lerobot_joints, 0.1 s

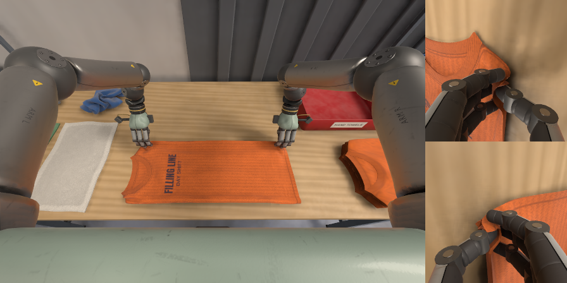R joints 92 20 -140 57 -70 43 -57, 528 -303 834, -44 0 -90, -90 -1 44, 0, tips 0 -7 145, 23 -2 144, 0 11 148, -23 0 144. L joints 92 18 -140 56 -70 44 -56, 529 296 834, -45 0 -89, 89 0 -45, 0, tips 0 8 145, 23 1 144, 0 -10 148, -23 -1 145. Torso joints 768. Base. Head 0 57. Camera 127 0 1481, 54 0 -84, 0 -100 0
{"right_j1.pos": 91.9, "right_j2.pos": 19.6, "right_j3.pos": -139.7, "right_j4.pos": 57.5, "right_j5.pos": -70.4, "right_j6.pos": 42.9, "right_j7.pos": -56.9, "right_grip.pos": 0, "right_thumb_x.pos": 0.0, "right_thumb_y.pos": -7.3, "right_thumb_z.pos": 144.6, "right_index_x.pos": 23.0, "right_index_y.pos": -2.0, "right_index_z.pos": 143.8, "right_middle_x.pos": 0.0, "right_middle_y.pos": 10.7, "right_middle_z.pos": 148.2, "right_ring_x.pos": -23.0, "right_ring_y.pos": -0.5, "right_ring_z.pos": 144.2, "left_j1.pos": 91.7, "left_j2.pos": 18.2, "left_j3.pos": -140.4, "left_j4.pos": 56.4, "left_j5.pos": -70.4, "left_j6.pos": 44.3, "left_j7.pos": -56.2, "left_grip.pos": 0, "left_thumb_x.pos": 0.0, "left_thumb_y.pos": 8.3, "left_thumb_z.pos": 144.7, "left_index_x.pos": 23.0, "left_index_y.pos": 1.2, "left_index_z.pos": 143.8, "left_middle_x.pos": 0.0, "left_middle_y.pos": -9.6, "left_middle_z.pos": 148.2, "left_ring_x.pos": -23.0, "left_ring_y.pos": -0.6, "left_ring_z.pos": 145.1, "t1.pos": 768.0, "forward.pos": 0.0, "left.pos": 0.0, "turn_left.pos": 0.0, "pan.pos": 0.0, "tilt.pos": 57.3}

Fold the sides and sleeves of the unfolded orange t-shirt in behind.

{"right_j1.pos": 91.1, "right_j2.pos": 18.6, "right_j3.pos": -140.4, "right_j4.pos": 55.4, "right_j5.pos": -70.1, "right_j6.pos": 43.9, "right_j7.pos": -57.5, "right_grip.pos": 0, "right_thumb_x.pos": 0.0, "right_thumb_y.pos": 7.5, "right_thumb_z.pos": 136.9, "right_index_x.pos": 23.0, "right_index_y.pos": -3.6, "right_index_z.pos": 142.7, "right_middle_x.pos": 0.0, "right_middle_y.pos": -2.3, "right_middle_z.pos": 143.4, "right_ring_x.pos": -23.0, "right_ring_y.pos": -3.0, "right_ring_z.pos": 142.5, "left_j1.pos": 90.8, "left_j2.pos": 17.2, "left_j3.pos": -141.1, "left_j4.pos": 54.3, "left_j5.pos": -70.1, "left_j6.pos": 45.2, "left_j7.pos": -56.7, "left_grip.pos": 0, "left_thumb_x.pos": 0.0, "left_thumb_y.pos": -6.1, "left_thumb_z.pos": 137.3, "left_index_x.pos": 23.0, "left_index_y.pos": 2.9, "left_index_z.pos": 142.9, "left_middle_x.pos": 0.0, "left_middle_y.pos": 3.1, "left_middle_z.pos": 143.2, "left_ring_x.pos": -23.0, "left_ring_y.pos": 3.7, "left_ring_z.pos": 143.0, "t1.pos": 768.1, "forward.pos": -0.1, "left.pos": 0.0, "turn_left.pos": 0.0, "pan.pos": 0.0, "tilt.pos": 57.3}
